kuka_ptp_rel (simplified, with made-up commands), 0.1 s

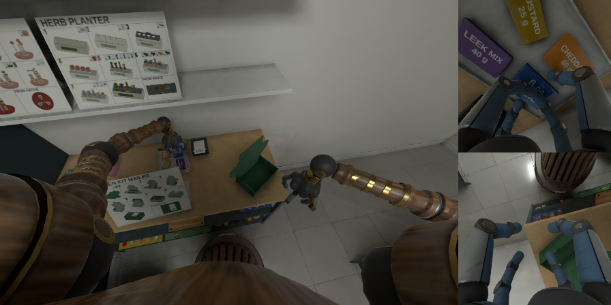R joints 80 73 -119 137 57 -84 18, 407 -301 212, 0 0 -100, 71 71 0, 80, tips 0 -50 179, 50 0 179, 0 50 179, -50 0 179. L joints 48 63 -103 55 73 -64 -55, 748 458 25, 1 0 -100, -37 93 0, 79, tips 0 49 179, 8 0 164, 0 -50 179, -7 0 164. Torso joints 612. Base. Head 5 55. Camera 109 6 966, 57 5 -82, 9 -100 0

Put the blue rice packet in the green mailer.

R: GRIP(79.5)
L: GRIP(73.0)
L: SET_thumb({thumb_x 0.0, thumb_y -2.1, thumb_z 1.0})
L: SET_middle({middle_x 0.0, middle_y 1.6, middle_z 0.5})
